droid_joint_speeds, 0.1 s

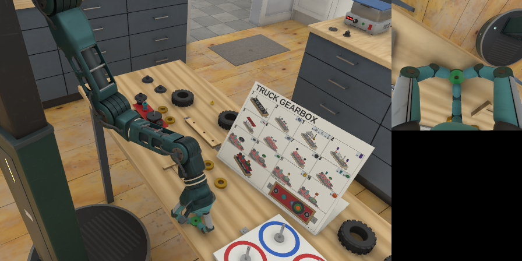R joints 83 21 73 -16 -57 -155, 113 -485 -2, 0 0 -100, 24 97 0, 29, tips 0 -23 136, 19 11 136, -20 11 136. Torso joints 716. Base. Camera -377 -851 836, 61 48 -63, 65 -76 5

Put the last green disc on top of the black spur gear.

[0.01, -0.02, 0.06, 0.01, -0.04, -0.02, 0.91, 0.000, 0.000, 0.000, 0.000, 0.000, 0.000, 0.000, 0.000, 0.000, 0.000, 0.000, 0.000, 0.00]
